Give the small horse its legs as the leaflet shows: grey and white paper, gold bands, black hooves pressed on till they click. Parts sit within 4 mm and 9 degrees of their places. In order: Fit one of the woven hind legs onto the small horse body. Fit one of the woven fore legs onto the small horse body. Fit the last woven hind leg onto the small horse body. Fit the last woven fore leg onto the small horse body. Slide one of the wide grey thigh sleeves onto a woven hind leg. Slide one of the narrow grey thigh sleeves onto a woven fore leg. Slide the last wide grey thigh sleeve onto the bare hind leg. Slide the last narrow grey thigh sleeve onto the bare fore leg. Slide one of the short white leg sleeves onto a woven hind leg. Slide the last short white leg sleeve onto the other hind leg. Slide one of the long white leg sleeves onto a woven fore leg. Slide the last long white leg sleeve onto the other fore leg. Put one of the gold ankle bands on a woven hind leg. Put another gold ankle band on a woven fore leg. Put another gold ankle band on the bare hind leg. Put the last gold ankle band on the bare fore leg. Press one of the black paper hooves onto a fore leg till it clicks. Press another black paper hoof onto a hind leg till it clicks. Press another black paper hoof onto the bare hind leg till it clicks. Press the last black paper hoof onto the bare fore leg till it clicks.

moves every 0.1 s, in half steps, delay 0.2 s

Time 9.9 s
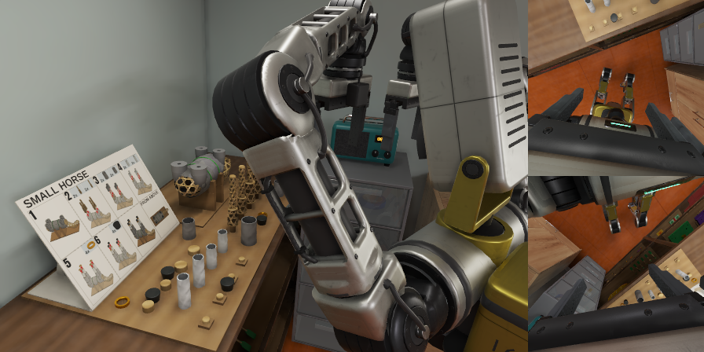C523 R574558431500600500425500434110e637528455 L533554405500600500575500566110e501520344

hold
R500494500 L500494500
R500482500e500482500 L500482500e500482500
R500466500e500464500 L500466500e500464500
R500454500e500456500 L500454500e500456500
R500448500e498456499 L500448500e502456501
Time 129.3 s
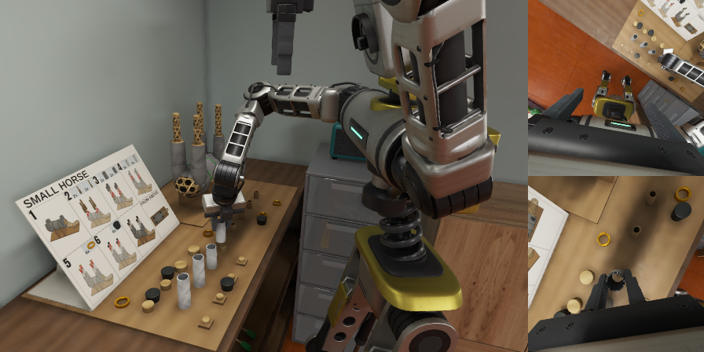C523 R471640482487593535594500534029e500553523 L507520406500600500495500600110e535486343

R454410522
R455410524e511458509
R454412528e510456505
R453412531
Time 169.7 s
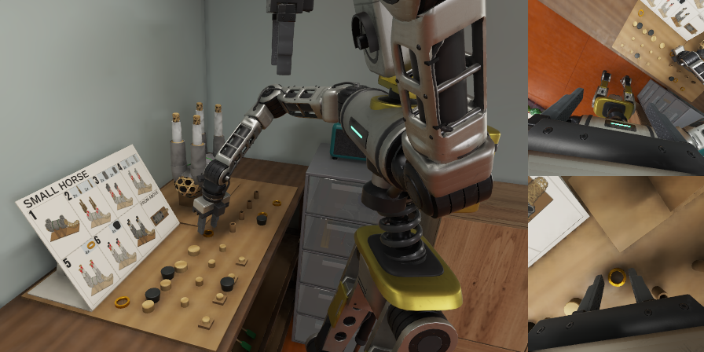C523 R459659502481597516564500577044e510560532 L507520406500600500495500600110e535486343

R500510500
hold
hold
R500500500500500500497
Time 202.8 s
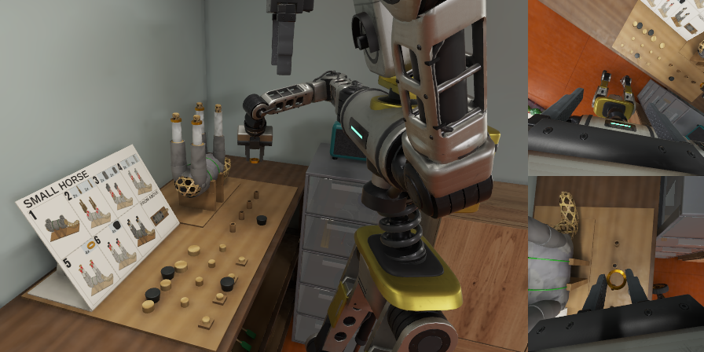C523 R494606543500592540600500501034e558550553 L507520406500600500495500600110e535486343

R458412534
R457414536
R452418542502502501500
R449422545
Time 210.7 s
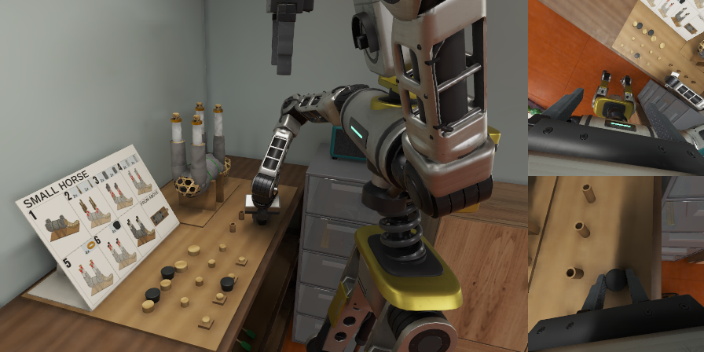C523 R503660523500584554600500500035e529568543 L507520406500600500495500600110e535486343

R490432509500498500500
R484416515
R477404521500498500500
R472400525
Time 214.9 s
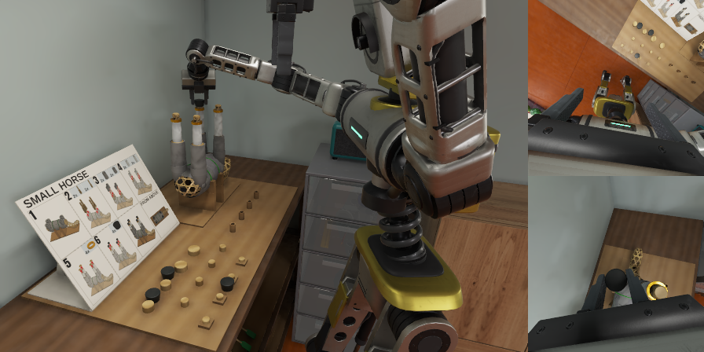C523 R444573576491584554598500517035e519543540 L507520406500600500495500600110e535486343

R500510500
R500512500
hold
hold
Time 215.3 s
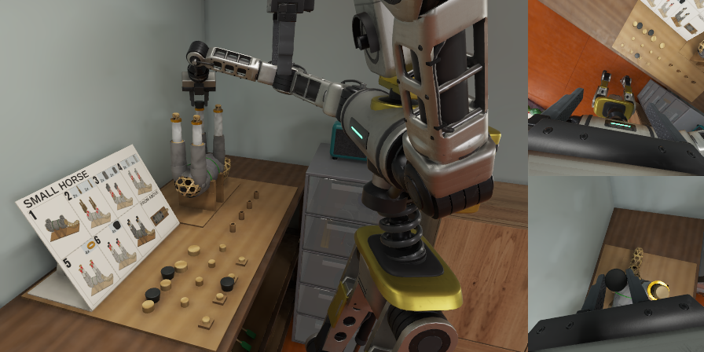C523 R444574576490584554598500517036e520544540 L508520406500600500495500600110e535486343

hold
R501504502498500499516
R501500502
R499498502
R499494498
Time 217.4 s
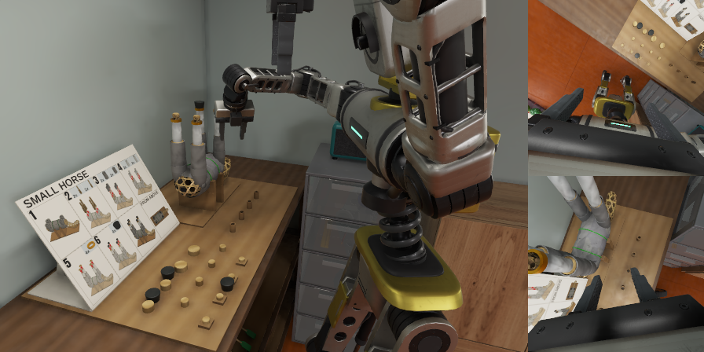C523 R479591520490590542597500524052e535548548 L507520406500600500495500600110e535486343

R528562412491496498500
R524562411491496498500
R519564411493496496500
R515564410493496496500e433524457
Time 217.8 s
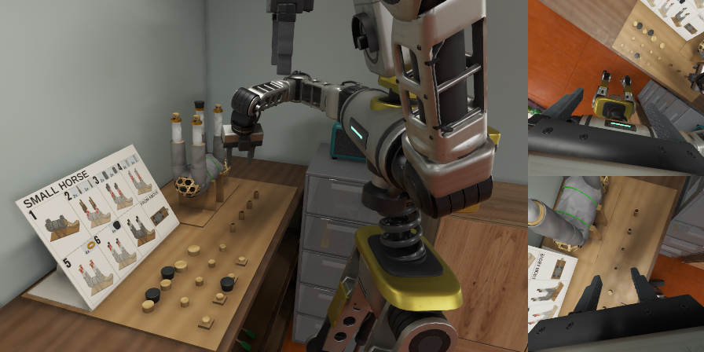C523 R485604500490593536596500527052e525552544 L507520406500600500495500600110e535486343

R511564411491496498500
R507564412491496498500
R505566411493496498500
R500564410493496498500
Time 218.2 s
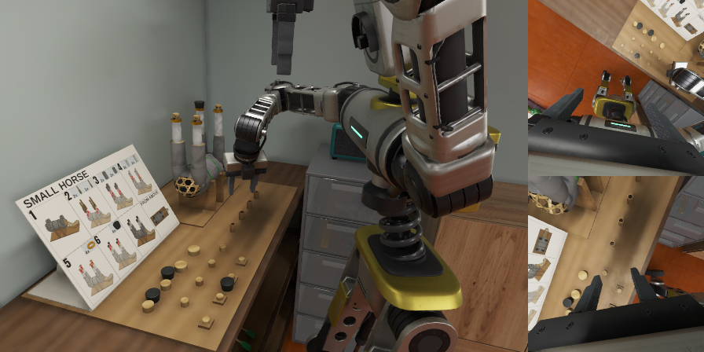C523 R488619481491595531595499530052e511559533 L507520406500600500495500600110e535486343

R496564411493496498500
R493564412493498498500e457540427
R488564412494498500500
R484562413494496500500
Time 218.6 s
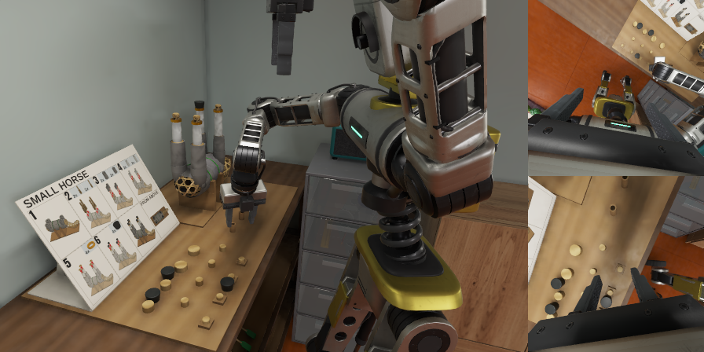C523 R487633461492596527595499532052e499569517 L507520406500600500495500600110e535486343

R482560418494496500500
R479554429496498499500
R483540449
R488526468
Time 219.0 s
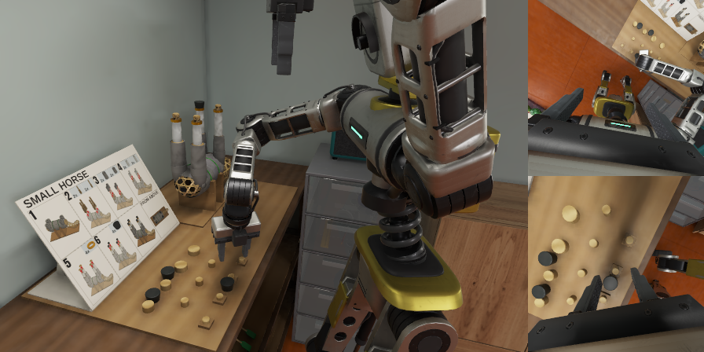C523 R483646443492597523594499534052e495578501 L507520406500600500495500600110e535486343

R494514487
R497504497
hold
hold
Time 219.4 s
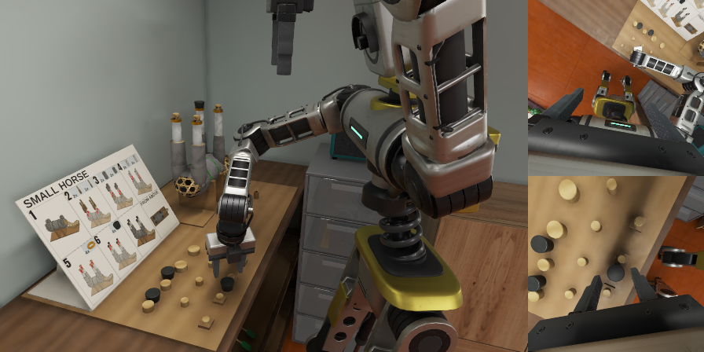C523 R482650439492597523594500534052e494580496 L507520406500600500495500600110e535486343

hold
R499516502500500500497
R497532503
R498536501500500500497
R498534501
R498528501500500500497
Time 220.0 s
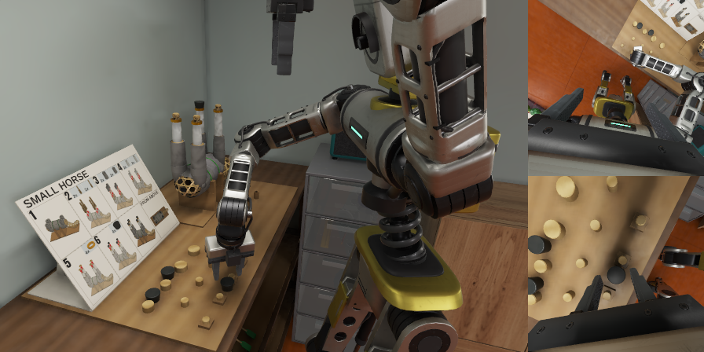C523 R481654439492597523594500534046e495582496 L507520406500600500495500600110e535486343

R501520502
R500510500
hold
hold
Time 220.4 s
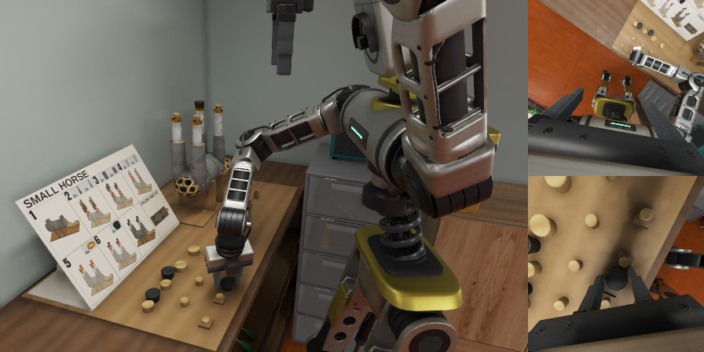C523 R481660440492597523594499534043e496584495 L507520406500600500495500600110e535486343

R500500500498500501497
hold
R500500500500500500497
hold
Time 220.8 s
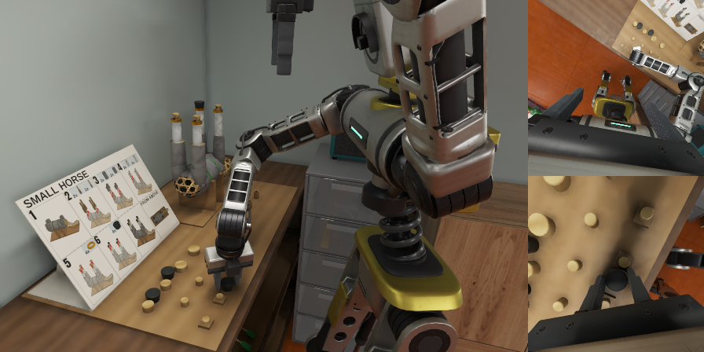C523 R481660440492597522594500534040e496584495 L507520406500600500495500600110e535486343

R500500500500500500497
hold
R500500500500500500497
hold
R500500500500500500497
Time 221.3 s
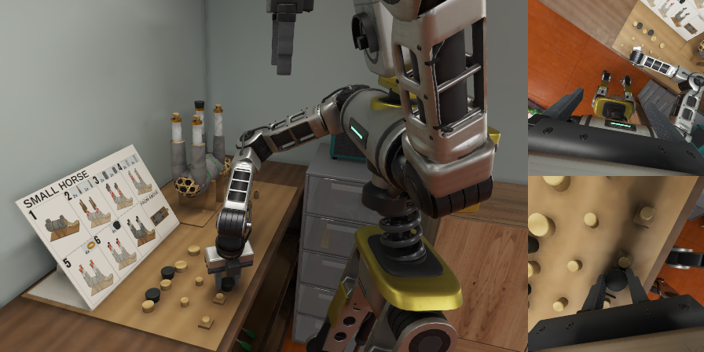C523 R481660440492597522594500534035e496584495 L507520406500600500495500600110e535486343

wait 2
R500478500
R499454502e488472510
R492430515500496500500
R486414529502490499500
R479404540500486500500
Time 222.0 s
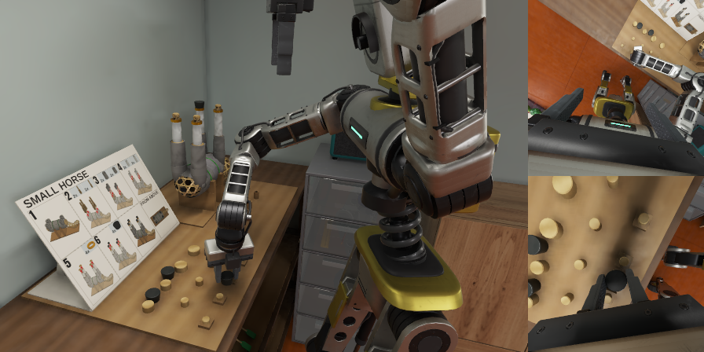C523 R480651441492597522594500535035e494579498 L507520406500600500495500600110e535486343

R476404545500482500500
R473408550500478500500
R471410555502476499500
R469412557502476499500
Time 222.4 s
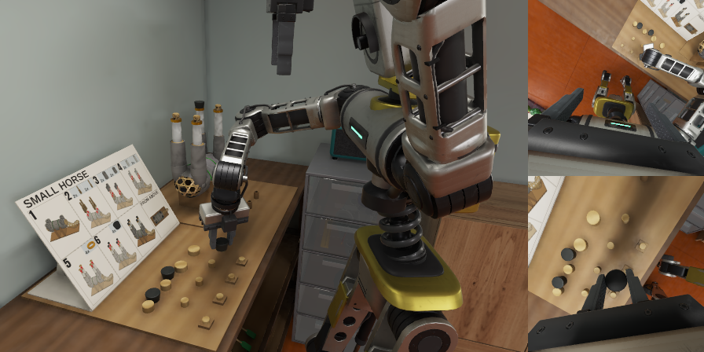C523 R475630450488597521588501548035e494567510 L507520406500600500495500600110e535486343

R468414560500476500500
R466418562500474500500
R465420565502472499500
R464422567502472499500e535454548
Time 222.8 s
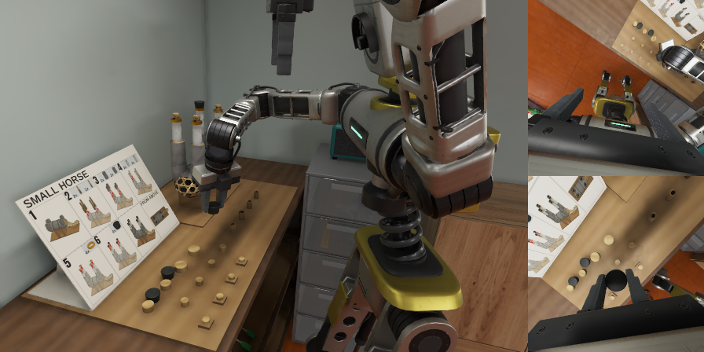C523 R468611464484597518577501563035e500556522 L507520406500600500495500600110e535486343

R462424568500472500500
R461426570500472500500
R462430574502472499500
R460432575502472499500
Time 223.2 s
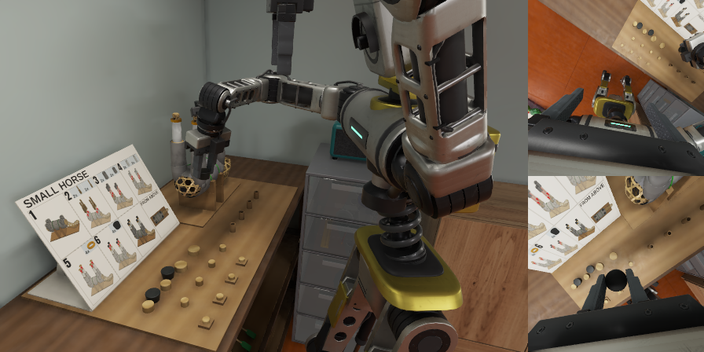C523 R460594479481597514562500579035e508548532 L507520406500600500495500600110e535486343

R458436577500472500500
R457440580500472500500
R458444582501474502500
R456448584502476501500
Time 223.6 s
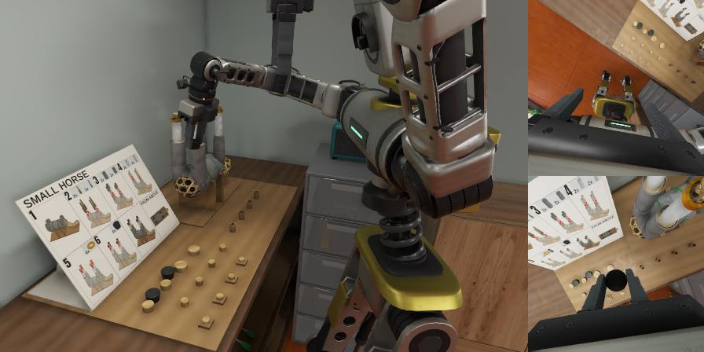C523 R451580496479597510544500590035e515544537 L507520406500600500495500600110e535486343

R455452587502476499500
R452460590500476500500
R452468592501478502500
R454478589502484501500
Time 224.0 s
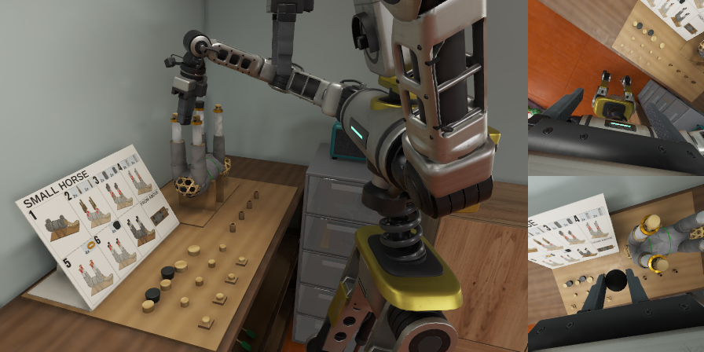C523 R441569515478597506527501596035e516541538 L507520406500600500495500600110e535486343

R458490582502488501500
R468500560
R480506537
R491506517
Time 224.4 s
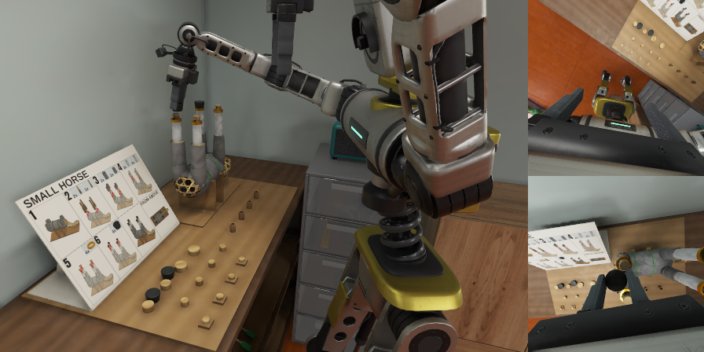C523 R433566532477597504518501598035e513540535 L507520406500600500495500600110e535486343

hold
hold
R498500499500498500500
hold
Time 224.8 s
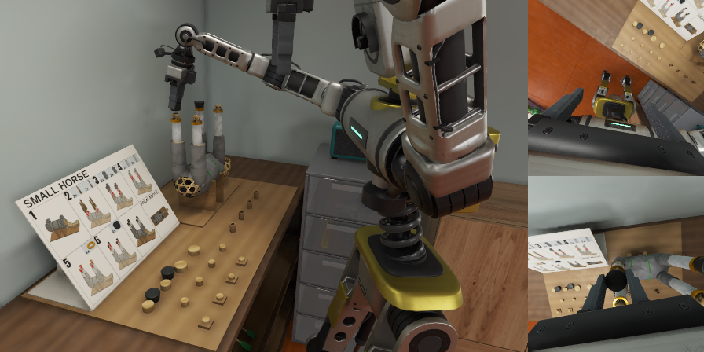C523 R432567534476597504518500598035e512540534 L507520406500600500495500600110e535486343

R500500500
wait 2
R500510500
R500518500
R500522500
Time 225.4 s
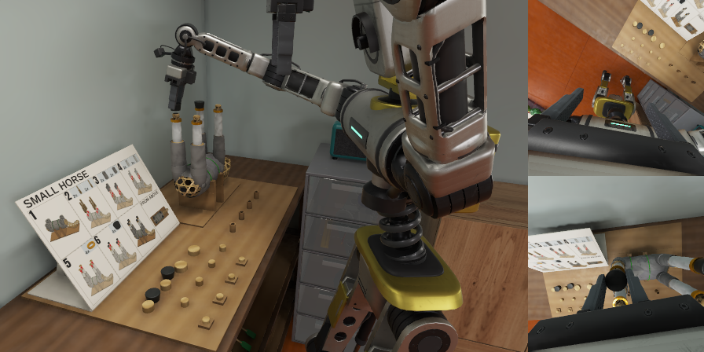C523 R432567534476597504517500599035e512540534 L507520406500600500495500600110e535486343

R500524500
R500522500
R500516500
R500512500
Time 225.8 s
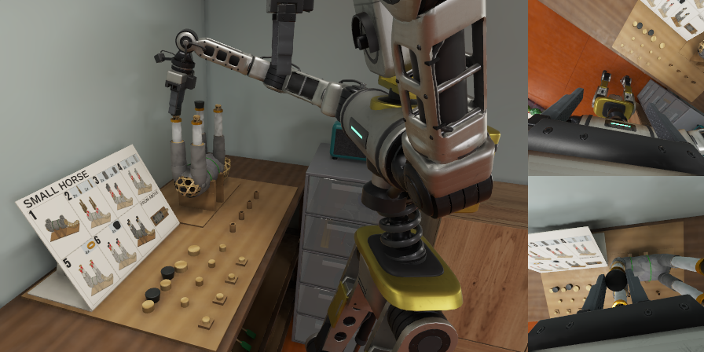C523 R432572534476597504517500599035e513542536 L507520406500600500495500600110e535486343

R500510500
R500510500
R500512500
hold
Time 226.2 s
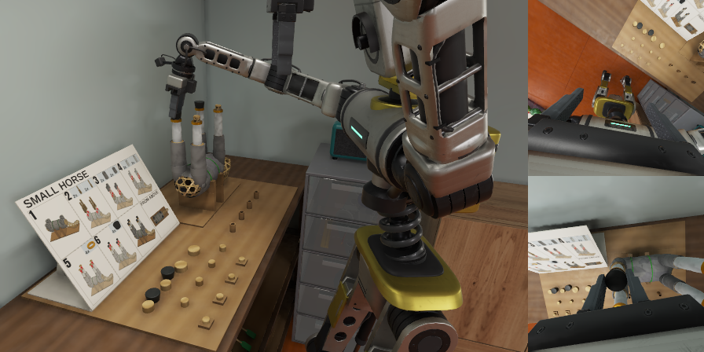C523 R432574534476597504517500599035e513543536 L508520406500600500495500600110e535486343

hold
hold
R498506501499500498516
R498502501
R500500500
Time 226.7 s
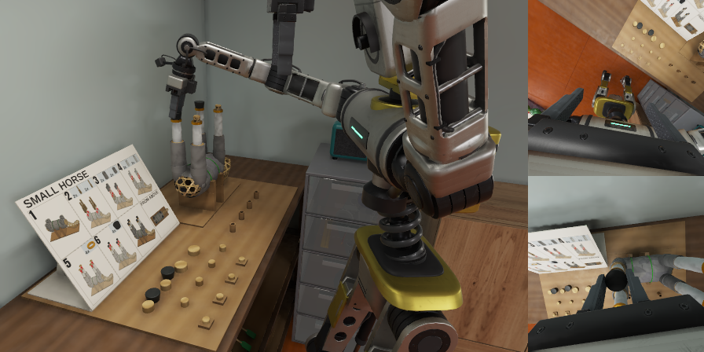C523 R432574534476597504517500599035e513543536 L508520406500600500495500600110e535486343

R502494499
R507478496e502484501
R509464489
R512462471500496500500
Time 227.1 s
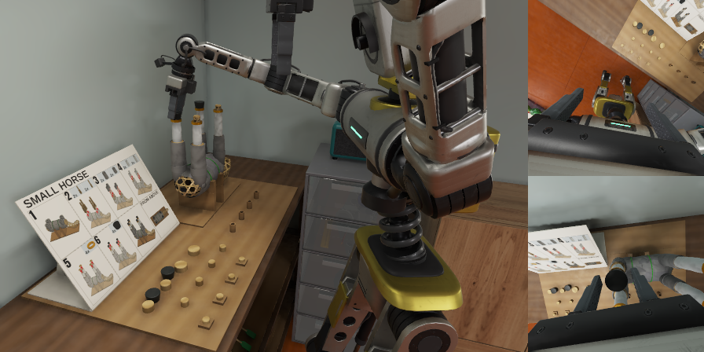C523 R432573534476597504517500599051e514541536 L507520406500600500495500600110e535486343

R515472452500490500500
R514494429500484500500
R511516411500480500500
R509536403500476500500
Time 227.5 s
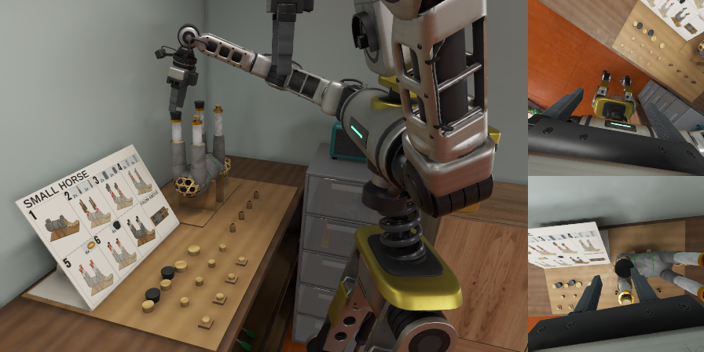C523 R435566526476597503512500599051e514540536 L507520406500600500495500600110e535486343

R506548402499474498500
R504556403499472498500
R503560405500470500500
R502562410498468501500
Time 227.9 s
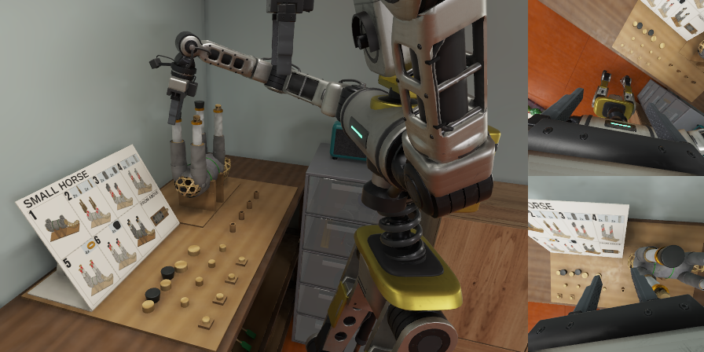C523 R436575505476597499494500600051e511544534 L507520406500600500495500600110e535486343

R500564410498468501500
R500566410500468500500
R501566412500468500500e471518473
R501568414498466501500
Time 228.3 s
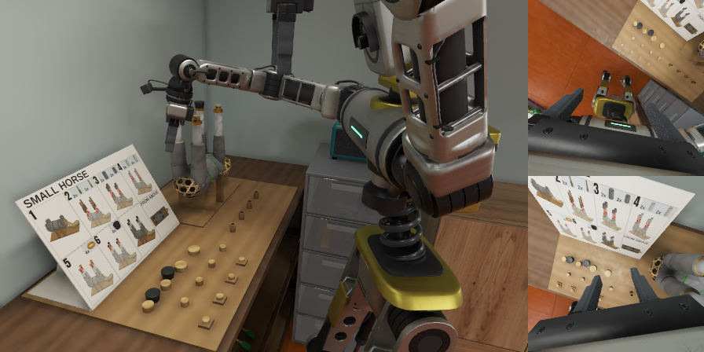C523 R437589485477597493470500595051e506549529 L507520406500600500495500600110e535486343

R502568416498466501500
R502572416500466500500
R500572416500468500500
R501572418500468500500
